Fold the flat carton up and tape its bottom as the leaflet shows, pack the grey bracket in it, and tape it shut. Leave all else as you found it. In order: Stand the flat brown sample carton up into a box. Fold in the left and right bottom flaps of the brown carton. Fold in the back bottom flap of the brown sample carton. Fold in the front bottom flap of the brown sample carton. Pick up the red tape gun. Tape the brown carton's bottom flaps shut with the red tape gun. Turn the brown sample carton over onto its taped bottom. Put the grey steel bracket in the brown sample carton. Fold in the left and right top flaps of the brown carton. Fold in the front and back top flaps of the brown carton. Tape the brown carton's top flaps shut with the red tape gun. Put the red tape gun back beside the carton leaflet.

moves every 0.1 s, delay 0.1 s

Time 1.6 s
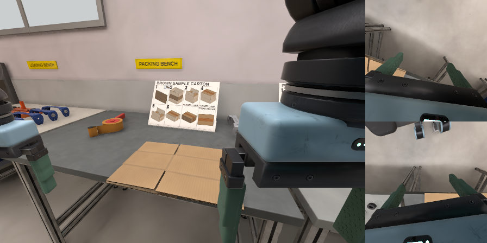C520 R525537273500600500400500500110e593519280 L421551302500600500400500501110e370532256 E500520

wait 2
L500501500
R500501500e502498499 Le499497498
Re503496499 Le499495497
hold
Re502497499 Le499495498
Re503496499 Le498493497
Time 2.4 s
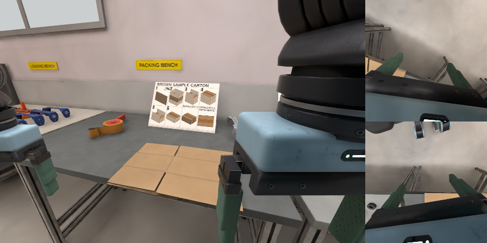C520 R525539274500600501400500500110e594520280 L421554302500600500400500501110e369533256 E500520

Re503495499 Le498492496
Re503495499 Le498493496
R500501500e503495499 Le498492496
Re503494499 L500501500e498491496
Re504494499 Le498491496
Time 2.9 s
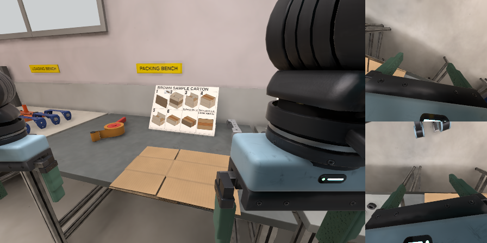C520 R525545275500600501400500500110e595524281 L421560304500600500400500501110e369535256 E500520

Re504493498 Le497489497
Re504492498 Le498488496
R500501500e504493498 Le498489496
Re503494499 Le498491497
Re503493499 Le498489496
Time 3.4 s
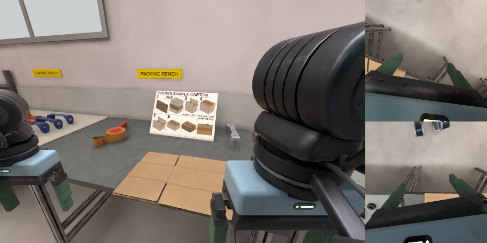C520 R525555278500600501400500500110e597529283 L422570307500600500400500501110e368538257 E500520

R500500499e504491498 Le498486495
Re504491497 Le498485496
Re504492497 L500501499e498488497
Re503493498 Le499491497
Re503493498 Le499490498
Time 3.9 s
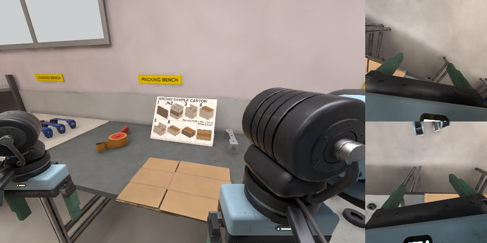C520 R525566281500600501400500500110e599536285 L421580309500600500400500501110e367542257 E500520

Re503493498 Le500490497
Re503493497 Le500489498
Re503491496 Le500486497
Re504489495 Le500483497
R500501499e504489495 Le501484497
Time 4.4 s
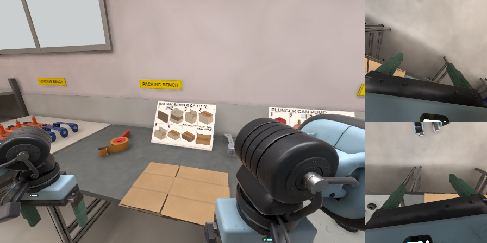C520 R525576284500600501400500500110e600541287 L421590313500600500400500500110e367546259 E500520

Re503490494 Le501486497
Re503488493 L500500500e502483497
R500500500499499500500e503486492 Le502481496
Re503486491 Le503481497
Re503485490 Le504481497
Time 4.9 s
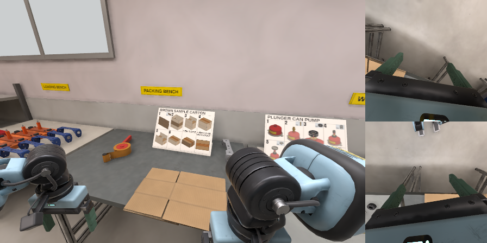C520 R525590290500600500400500500110e602548289 L422604319500600500400500501110e368550263 E500520

R500499499e503484489 Le504481496
Re502484488 L500500499e505481496
Re501485488 L499500499e506483496
Re501487489 Le506485497
Re501489490 Le506488497
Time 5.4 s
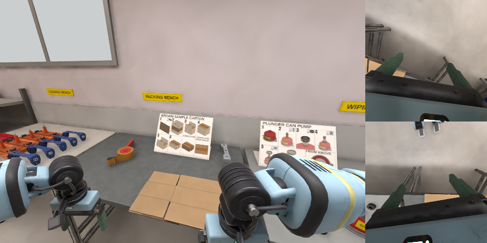C520 R525603300500600500400500500110e602554293 L421618329500600500400500500110e370554271 E500520

Re500490491 Le505490497
R500498500e500490491 L500497500e505491497
Re500493492 Le505493497
hold
R500499500501500500500e500494495 L500499500e503495499
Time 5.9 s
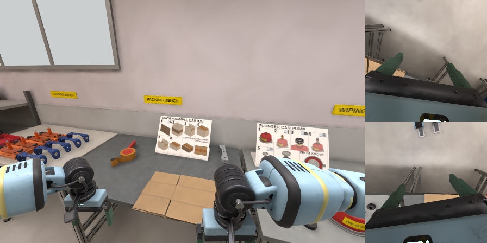C520 R525610309500600500400500500110e602556297 L421625337500600500400500500110e373556279 E500520

Re500495495 Le503495499
hold
hold
hold
hold
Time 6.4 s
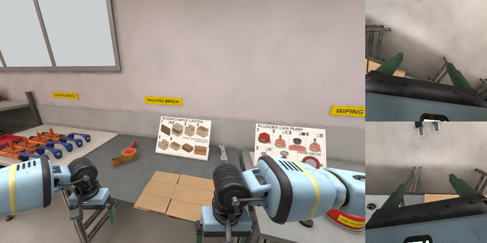C520 R525613312500600500400500500110e602556298 L421627340500600499400500500110e374556281 E500520

hold
hold
E500503
E500521
E500550
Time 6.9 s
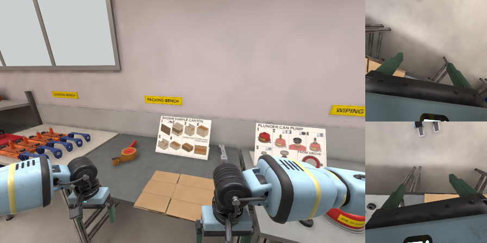C521 R525612311500600500400500500110e602555298 L421626340500600500400500500110e374556281 E500521

E500577
E500588
E500575
E500547
hold
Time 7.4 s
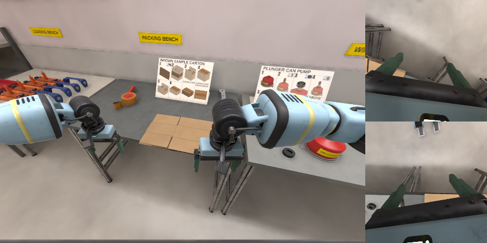C542 R525603315500600500400500500110e602547301 L422618343500600500400500501110e374547284 E500542

hold
hold
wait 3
B501501499
B506504493
B514509484
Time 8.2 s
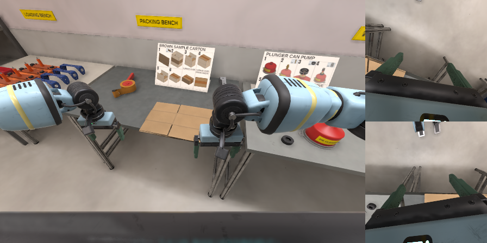C545 R525602315500600501400500500110e602546302 L422617344500600500400500501110e374546285 E500545

B524515474
B533521465
B540525457
B546528450
B550530446
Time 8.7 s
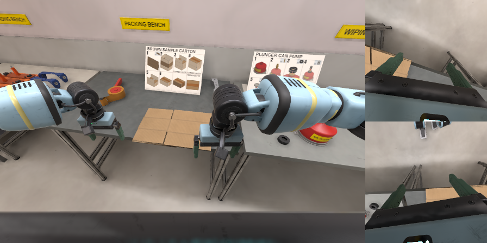C545 R525602315500600501400500500110e602546302 L422617344500600500400500501110e374546285 E500545

B552531443
B553532442
B552531443
B550530446
B545527451
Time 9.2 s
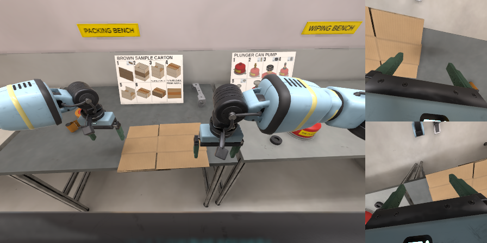C545 R525602315500600501400500500110e602546302 L422617344500600500400500501110e375546285 E500545

B539524457
B532520464
B524516473
B516510483
B507504493
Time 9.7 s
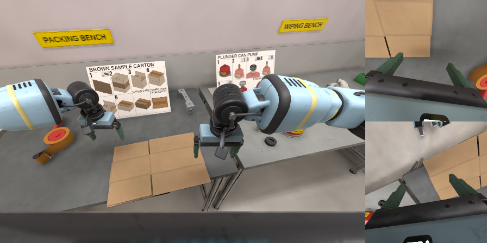C545 R525602315500600500400500500110e602546301 L422617344500600500400500501110e375546284 E500545

hold
hold
hold
hold
hold
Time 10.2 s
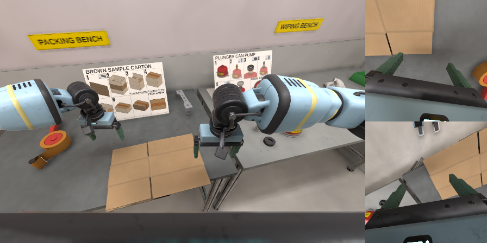C545 R525602315500600501400500500110e602546302 L421616344500600500400500501110e374546285 E500545

hold
hold
L528497498499489489500
L556494497497478478500
L566489496494474475500
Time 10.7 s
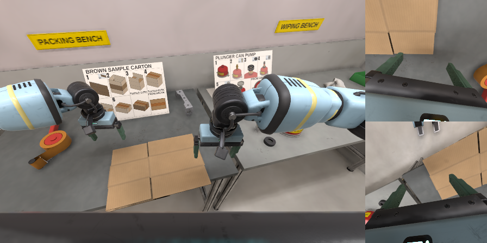C545 R525602315500600501400500500110e602546302 L423616344502600500400502498110e375547285 E500545

L565484495492473474500
L562480495489472474500e504506504
R496500495498501502490 L558477495486471475500
R480502472486504513500 L555473496483472476500
R462502448474508524500 L552470498480472476500
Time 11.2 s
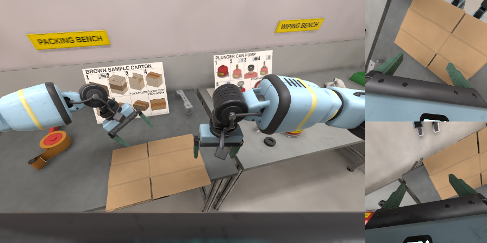C545 R525602314499600499400499501101e602546302 L460607341552585499430542443110e377551288 E500545

R456493441468512528500 L548468499478472477500
R457481444467514528500 L544467501476473478500
R461470453466516526500e511531485 L539467503473474478500e506502505
R465462461464517524500 L535468504472474478500
R470456473463519522500 L531468506471475479500
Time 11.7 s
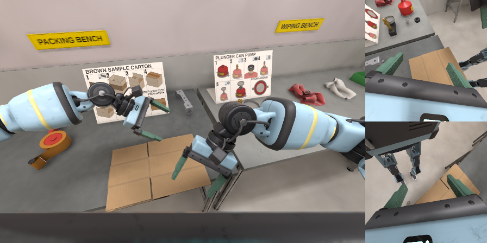C545 R503596286449573455414462534100e607564296 L485590341582557503487524404110e381554290 E500545

R475453483463520520500 L527471508468476480500
R481452496462520518500 L523472511467477481500
R486453506461521516500 L519474512467477481500
R492458516461521514500 L516478513465478481500
R498464524460521512500e510521476 L512482514464478481500
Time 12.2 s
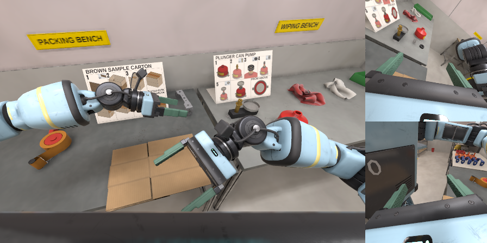C545 R491571280414512451450479584100e612579286 L500574346594529519529461413110e384552293 E500545

R502473532459521510500e511518476 L509486514464479482500
R507482537459520508500 L507489514464479482500
R511493539459519506500 L504495515463479483500
R514502540458519504500 L502500514463479483500
R516514538458518502500 L500504512463479484500
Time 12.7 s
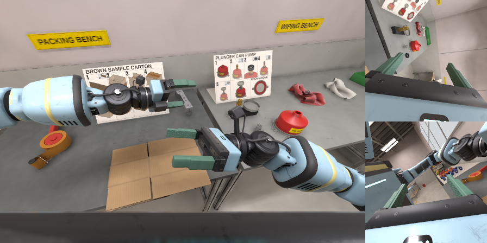C545 R493558297404474494483543589100e617588273 L505567353590518540530408475110e388541297 E500545

R518524534458517500500 L499508510463479484500
R520533529458516499500 L497512508464478485500
R521541522458514498500 L495516505464478486500
R522548512458512496500 L494519502464477487500
R522553502458511495500 L493522498465477488500
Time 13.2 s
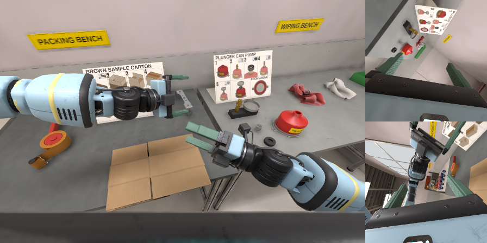C545 R503573314409489541503595531100e625588263 L504572359576529559495413549110e393534300 E500545

R522555491458510493500 L491525495466476489500
R521556481459508492500 L490527491466475490500
R521555470459506492500 L489528486467474491500
R520552464461504492500 L488528482469474493500
R513544475476502494500 L486528477470473495500e507500504
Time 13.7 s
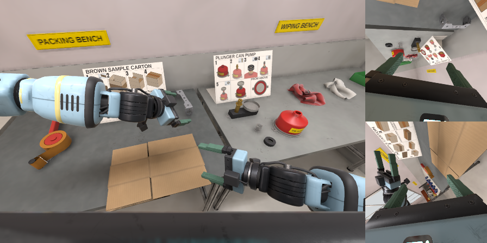C545 R515603307419537546513587452100e633577258 L499586355555556562449464578110e397534302 E500545

R504534492 L485528473470473497500e508498504
R499520499 L483526470472472500500e508500504
L481524467473472502500e507501503
R500500500 L480521463475472504500e507500503
L479518460476471506500e508499504
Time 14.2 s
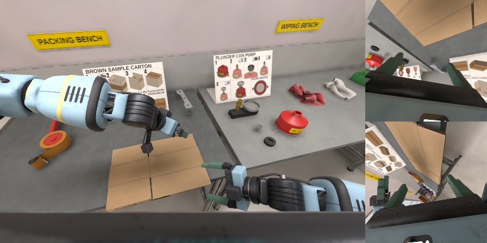C545 R518618301422550538516574435100e634578256 L490601340529585545413504549110e400535303 E500545

L477514458478471508500e508498504
L477512461481474510500e507499504
L486519476488485507500e507507504
L496527492e505514503
L499519499
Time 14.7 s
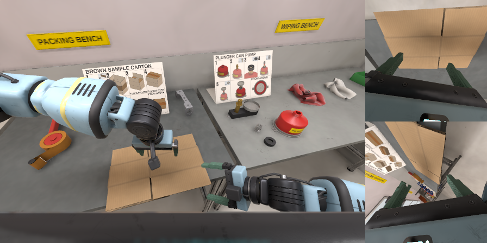C545 R518618301422550538516574435100e634578256 L479610320502598518400502503110e404536305 E500545

L500506500
hold
hold
hold
Re499506496 L500500501
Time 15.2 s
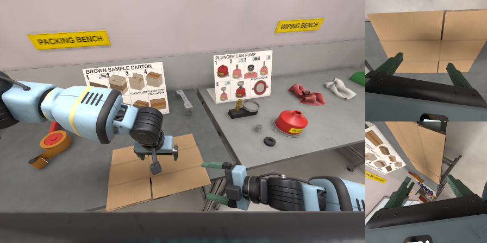C545 R518618301422550538516574435100e634578256 L479615320502598517400501502110e404539306 E500545

Re498511491
Re498513489
Re497513488
R499500500e496515487
Re495516487
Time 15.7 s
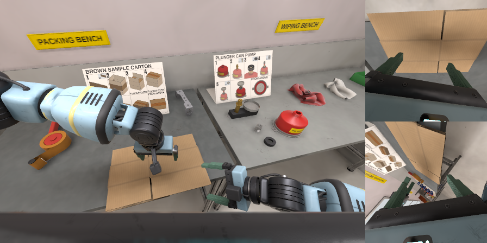C545 R518618301422550538516574435100e633583251 L479615320502598517400501503110e404539306 E500545

Re495516486
Re494516486
R499499500500499500500e492517485
Re492517485
hold
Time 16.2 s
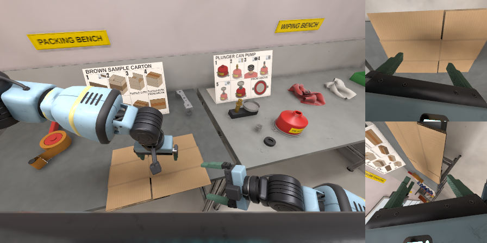C545 R518618301422550537516574435100e630592244 L479615320502598517400501503110e404539306 E500545

hold
hold
R510506518 L503519512
R519511535 L506537524
R522514541500501500500 L506543526
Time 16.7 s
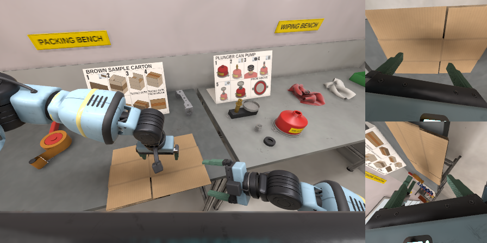C545 R521620307422550537516574435100e629592244 L480621324502599517400501503110e406541307 E500545

R519513538 L506539524e515521505
R515514530 L504536518
R512515522 L503531513
R508516514 L502527507
R504517509 L501522502
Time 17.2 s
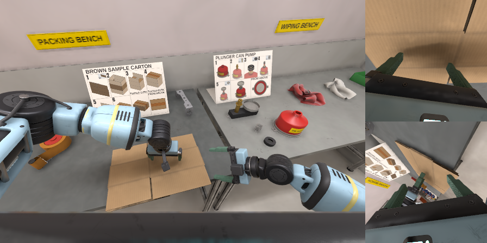C545 R530627323422550538516574435100e630588251 L482640334501599517400501502110e413553308 E500545

R501518504 L500513500
R500517501
R500511501
hold
hold
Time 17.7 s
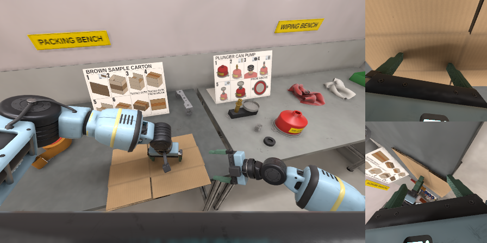C545 R530634325422550538515574435099e628590252 L483643335501598518400501502110e414556309 E500545

R500505502
R500507502
R500507502
hold
R500507502
hold
R500506500
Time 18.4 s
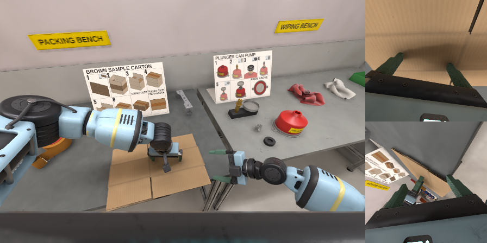C545 R530634325422550538515574434098e628590253 L483643335501598518400501502110e414556309 E500545

R500497491 L499507500
R498489479 L499506500
R494487474
R489494475
R485501477
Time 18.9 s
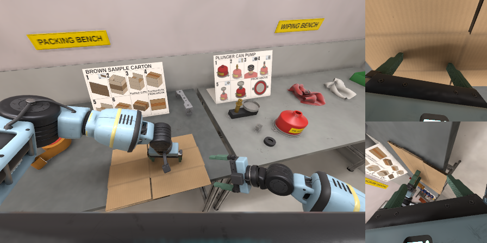C545 R529631316422550538516574435100e631588248 L482643334501598517400501502110e414556309 E500545

R482504480
R480506488
R479508497
R485506506
R493503510
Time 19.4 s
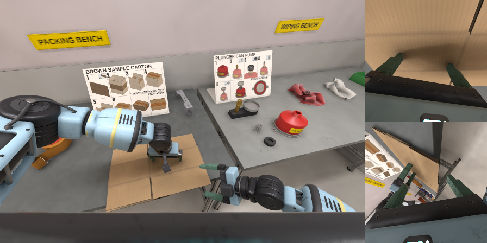C545 R518634309422550538516574435100e625597243 L483643334502598518400501502110e414556309 E500545

R497501510e495504504
R499501508e496503503
R499501507
R499500507
R499497504
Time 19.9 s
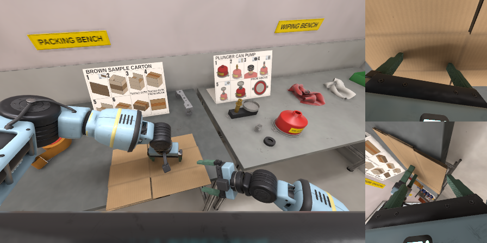C545 R517634314422550538516574435100e622600247 L483643334502598517400501502110e414556309 E500545

R500495502
R500491502 L499507500500500501500
R499488503 L499508500
R499485504 L499509500499501502500
R498483506500500501494 L498510500
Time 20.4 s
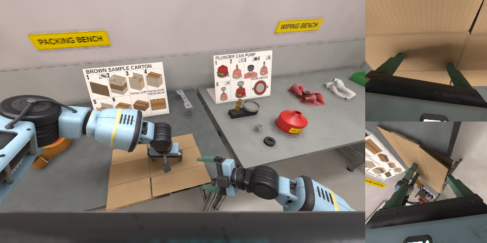C545 R517630315422550538516574435100e622599248 L483643335501598518400501502110e414556309 E500545

R498482508 L498510500500500502500
R498482509501500501485
R497486510 L498510499
R496488511500501500486 L498510499499501502500
R497491513498501500500
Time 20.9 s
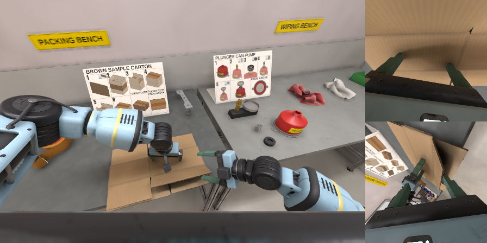C545 R516622318422550538516574435076e622598252 L483643335501598518400500502110e414556309 E500545

R497494514496500500483
R499504514493500498500
R500512512489500497483
R502519510486500497500
R503522506485501496483
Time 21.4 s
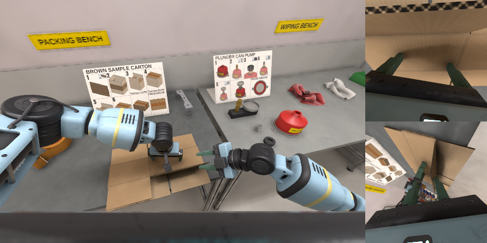C545 R515623323424558530518563425038e619597260 L483643335499598517400499502110e415556309 E500545

R505524500485501496500
R506523496486500496500
R504515497491500497500
hold
R500502501
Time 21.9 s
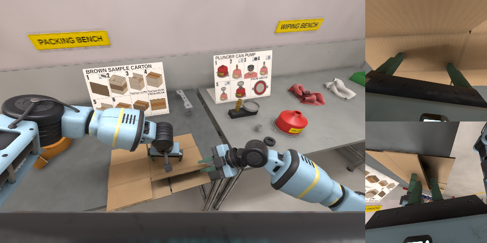C545 R518632322427567516521544413022e617597263 L483643335499599517400498501110e415556309 E500545

L498510499
R500502502500500500478
hold
hold
hold
R501503498
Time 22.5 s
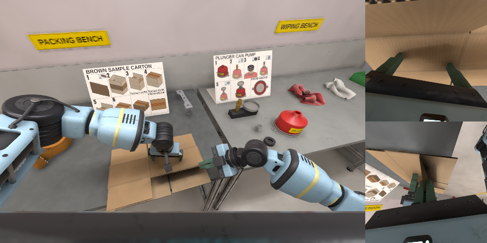C545 R517632323427566517521545413003e617597263 L483643335499599517400498502110e416556309 E500545

hold
hold
R501502499 L492487502e491488500
R501501500497500499500 L487464506e483474498
R500500501 L486444510e478465495
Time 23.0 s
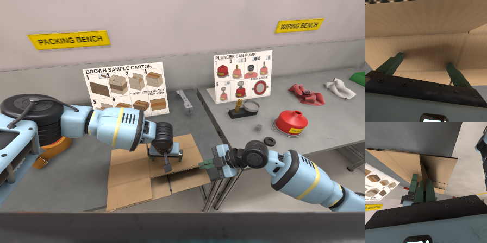C545 R517632322427566518520546413003e617597262 L481641334498599516400498502110e414554309 E500545

R501497501496501499500 L485440508500501499460e479464492
R508484501491502499500 L487443506499504500460e482467492
R515469503486504500500 L491446504498508501460e486471492
R518463503484505500500 L499452500497515501460e492476493
R518463503484505500500 L507458496497522500472e497479495
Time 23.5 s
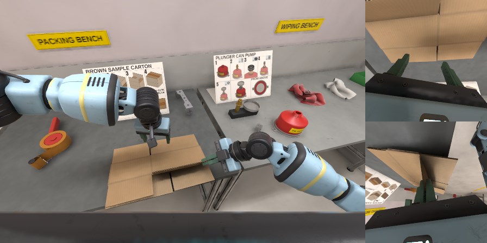C545 R521624323428568511518534408002e619593266 L474610338500599517400498509074e404536305 E500545

R518464502483505500500 L515466491497528500500
R518466502483506500500 L521473488497533500500
R517467503484506500500 L525475487498536499500
R517470503484505500500 L526476486498536499500
R517472503484505499500 L526477485498536498500
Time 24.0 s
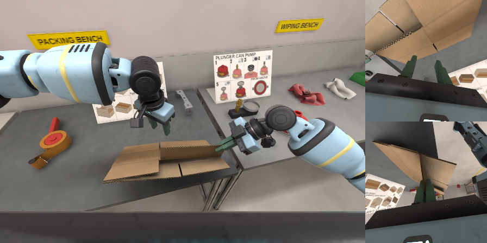C545 R531604324428570498509506401002e622584271 L483591333508599511420500560046e405528305 E500545

R517474503485505499500 L526477486499537498500e513493503
R517478502485505499500 L526477486500537497500e514493503
R517481502485505499500 L526476486501537496500e514496504
R517485503485506498500 L526477485501537496500e515498504
R517488503484506498500 L524478486502534496500e515498504
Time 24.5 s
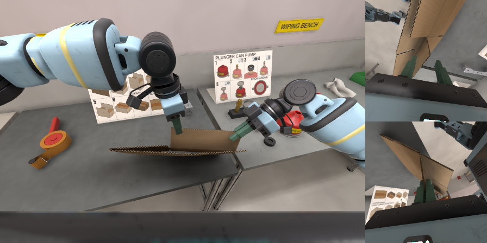C545 R540590326429569484500477403002e623576275 L497577325517599502478502598046e413525306 E500545

R517491503485505498500 L515486492501520497500
R515496503486504499500 L505497497500507499500
R509497502492502500500
R502500501497501500500
hold
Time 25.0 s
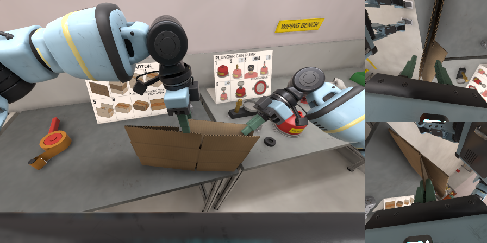C545 R548586327430566473491453412002e623573277 L504571320520598498511500599046e417524307 E500545

R500500500
hold
hold
L502510500
L504519500
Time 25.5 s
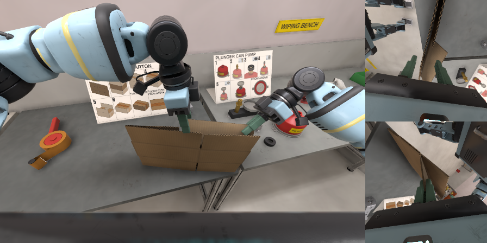C545 R548586327430566473490453412002e623573277 L504571321521598498511500599046e417524307 E500545

L504523499
R500500500500500502500 L505523499
L505522499
L504521499
L502513500
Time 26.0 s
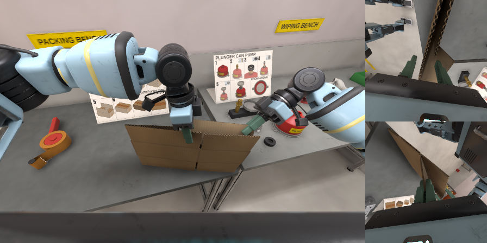C545 R548586327429565473491453412002e624573277 L506583320520598498511500599046e419531309 E500545

hold
hold
L500500500500500500460
L500500500500500500460
L500500500500500500461
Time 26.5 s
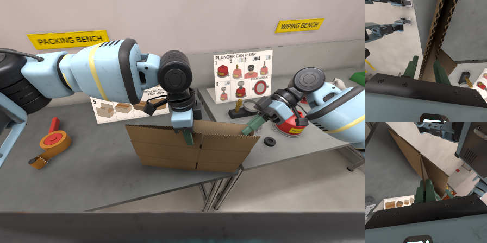C545 R548586327430565473491453412002e624573277 L507586320521598498511500599032e419532310 E500545

hold
hold
hold
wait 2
R499497509506500500500 L500499505e501496500
R499494520512500499500 L501497508501499500500
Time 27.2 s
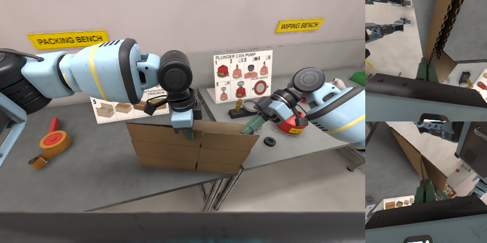C545 R548586327430565472491453412002e624573277 L507586320521598498511500599003e419532309 E500545

R496494532509501500500 L501496503506500499500
R491497542504501500500 L500497497511500499500
R482499549 L500499496512500498500
R474500551 L501499496511500498500
R466501548500502500500 L502499496510501498500
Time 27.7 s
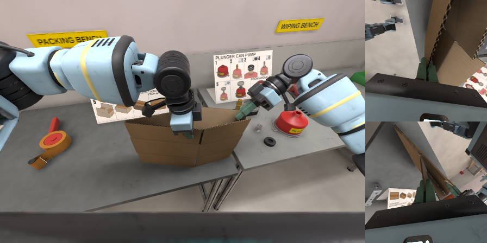C545 R545583345430569480492464407002e613571289 L506584321521597511510487599003e418529309 E500545

R460502543 L502499496511501497500
R454502536 L502499497512501497500
R448502530 L502498498512501497500
R444502522e450483518 L502498498513500497500
R442502514 L502499498513500497500
